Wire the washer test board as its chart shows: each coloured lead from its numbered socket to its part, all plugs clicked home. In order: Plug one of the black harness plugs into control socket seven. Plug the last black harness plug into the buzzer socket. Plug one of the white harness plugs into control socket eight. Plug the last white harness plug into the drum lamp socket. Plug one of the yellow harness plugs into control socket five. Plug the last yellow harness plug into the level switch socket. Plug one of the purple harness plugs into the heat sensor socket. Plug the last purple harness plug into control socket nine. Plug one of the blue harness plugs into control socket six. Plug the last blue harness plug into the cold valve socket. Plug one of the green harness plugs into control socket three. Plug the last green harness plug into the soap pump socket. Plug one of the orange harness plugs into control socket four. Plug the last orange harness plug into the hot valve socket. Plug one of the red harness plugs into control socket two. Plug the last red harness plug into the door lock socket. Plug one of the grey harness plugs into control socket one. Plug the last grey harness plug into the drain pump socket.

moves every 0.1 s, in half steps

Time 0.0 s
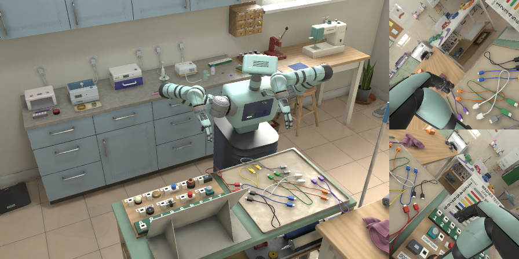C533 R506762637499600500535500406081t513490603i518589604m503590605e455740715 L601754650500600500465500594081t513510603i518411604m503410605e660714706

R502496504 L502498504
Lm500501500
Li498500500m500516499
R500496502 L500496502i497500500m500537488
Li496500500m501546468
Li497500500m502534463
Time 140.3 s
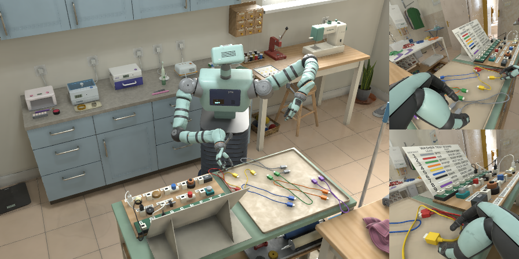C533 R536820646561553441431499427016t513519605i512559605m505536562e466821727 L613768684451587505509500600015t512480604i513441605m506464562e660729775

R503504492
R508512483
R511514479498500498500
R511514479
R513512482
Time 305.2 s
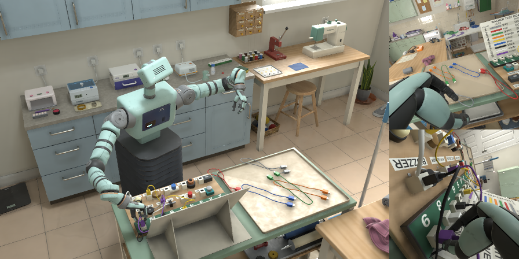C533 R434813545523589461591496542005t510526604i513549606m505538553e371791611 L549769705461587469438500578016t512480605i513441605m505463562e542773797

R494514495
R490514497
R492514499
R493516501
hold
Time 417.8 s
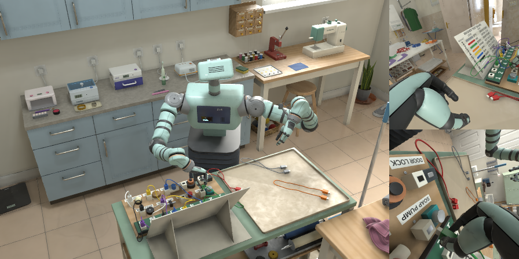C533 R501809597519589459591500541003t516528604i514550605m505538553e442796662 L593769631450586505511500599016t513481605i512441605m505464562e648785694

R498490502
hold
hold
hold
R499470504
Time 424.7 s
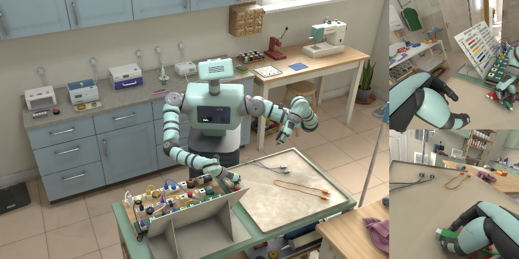C533 R543825622521587544592497462002t514528604i515549605m505538553e460798661 L593769631450586505511500599016t513481605i512441605m505464562e648784694

Rt501509497i500491497
Rt499500500i500501500
Rt499499500
Rt500498500i501501500
Rt500498500i500501500
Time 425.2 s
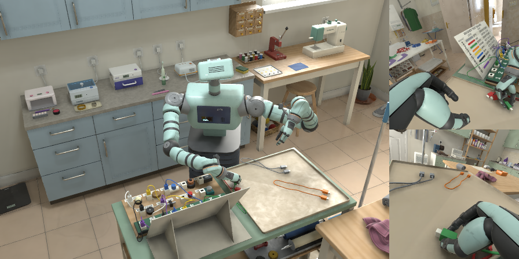C533 R543825622521587544592497462006t514526604i515552606m505538553e460798661 L593769631450586505511500599016t513481605i512441605m505464562e648784694

Rt500497500i500503500
Rt499494500i499507500m500499504
Rm500498506
Ri499504500m500499506
Ri499502500m500500505
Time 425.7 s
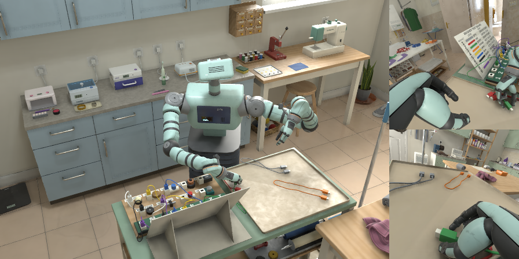C533 R543825622521587544592497462014t513520604i514558606m505536559e460798661 L593769631450586505511500599016t513481605i512441605m505464562e648784694

Rm500500504
hold
hold
hold
R495482495
R490458485
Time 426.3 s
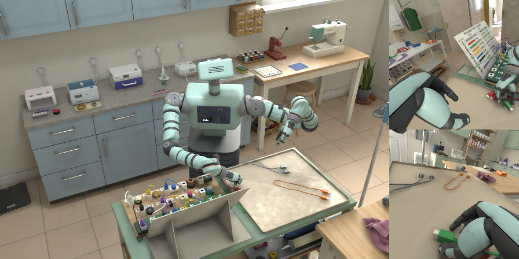C533 R542822621521587544592497462015t513520604i513559606m505536562e460797660 L593769631450586505511500599016t513481605i512441605m505464562e648784694

R487430476502502498500
R484406470504504499500
R484388470506510497500
R486378472511514495500
R485392464517520492500
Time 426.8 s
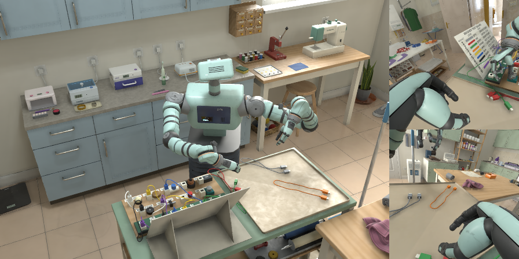C533 R539795612528583548589497454015t513520604i513559606m505536562e461781656 L593769631450586505511500599016t513481605i512441605m505464562e648784694

R481416449522530489500
R476450440526536485500
R474480438524536483500
R479498447520532485500
R485502462514524486500
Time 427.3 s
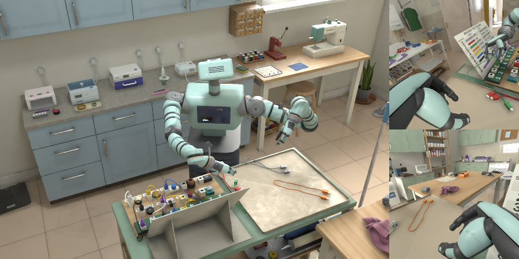C533 R535786596553566553571499429015t513520604i513559606m505536562e465772655 L592769631450586505510500599016t513481605i512441605m505464562e648784694

R489502478507516491500
hold
hold
R497496506500500500500
hold
B500499501
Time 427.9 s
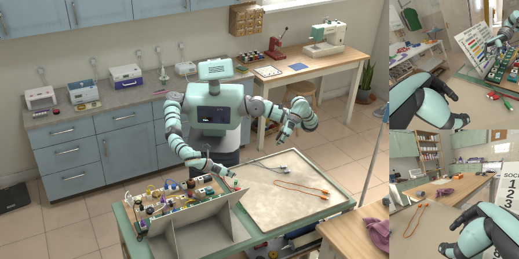C533 R534786594558563552567499426015t513520604i513559606m505536562e465773655 L593769631450586505511500599016t513481605i512441605m505464562e648784694

R497498504 B500493507
B501482517
R493496507 L492494503500500500500 B502471529
B502460539
B503451548
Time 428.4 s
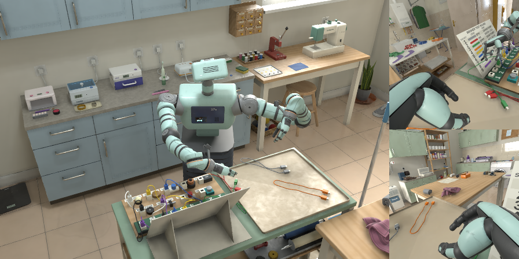C533 R535786596552563558575499433015t513520604i513559606m505536562e460773651 L589769639449586500500500600016t513481605i512441605m505464562e640784705

B504444555
B505439560
B505437563
B505436563
B505438561
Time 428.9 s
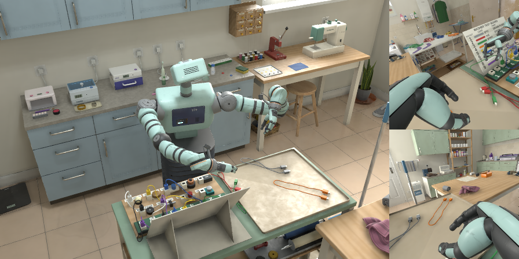C533 R535786603537563568588499453015t513520604i513559606m505536562e451772639 L578769657451586488477500597016t513481605i512441605m505464562e613784732

B504442558
B503448551
B503456543
B502466533
B501477523
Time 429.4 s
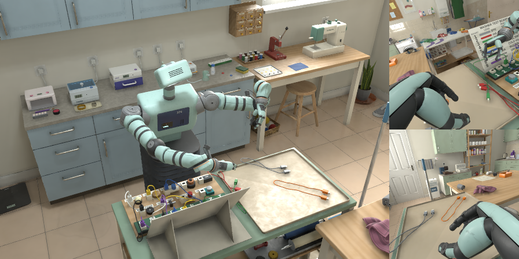C533 R534786607525563573595499468015t513520604i513559606m505536562e445772628 L567769667454586480461500592016t513481605i512441605m505464562e587785749

B501489511
hold
hold
hold
hold
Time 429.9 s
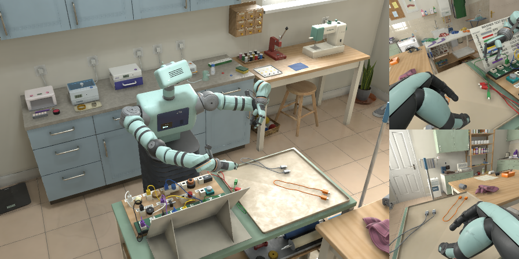C533 R535786607524563573595499469015t513520604i513559606m505536562e445772626 L568769668453586480460500592016t513481605i512441605m505464562e585785750

hold
R490496503497498500500
R492496507494496501500
R494494508493498502500
R494496505493498502500
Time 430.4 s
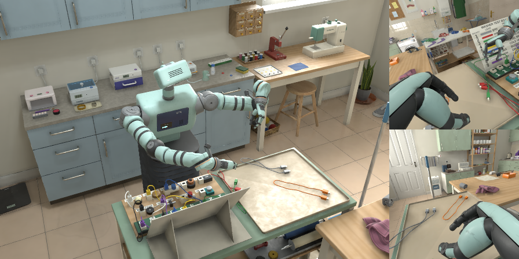C533 R534786608523566572596499470015t513520604i513559606m505536562e444772626 L567769668454586480460500592016t513481605i512441605m505464562e585784750

R492496504
R493496502
hold
hold
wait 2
R494498505
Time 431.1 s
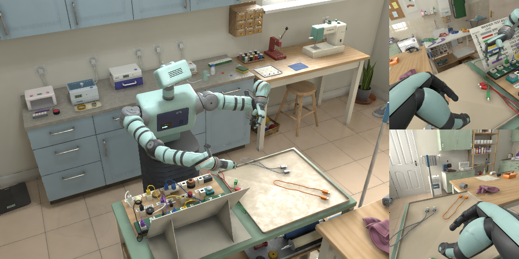C533 R534786607522567571596499471015t513520604i513559606m505536562e444772626 L567769668454586480460500592016t513481605i512441605m505464562e585784750

hold
R496496505
hold
hold
hold
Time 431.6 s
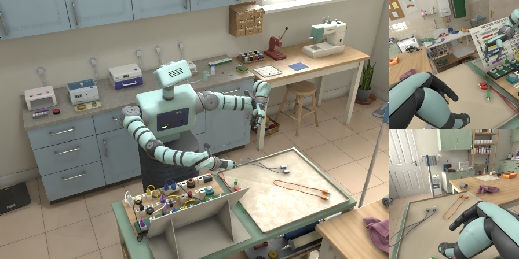C533 R534786608522567571596499471015t513520604i513559606m505536562e443773625 L567769668454586480460500592016t513481605i512441605m505464562e585784750

B501500502
B504501506
B505501508
hold
hold
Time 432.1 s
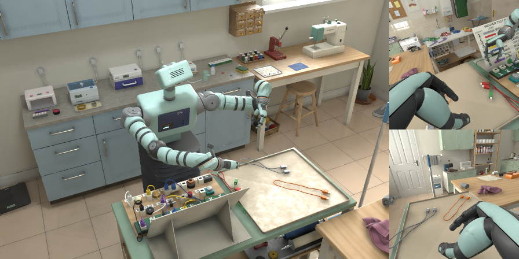C533 R537786608520567571596500473015t513520604i513559606m505536562e446773624 L570770668454586479459500591016t513481605i512441605m505464562e585785751

hold
hold
hold
hold
hold
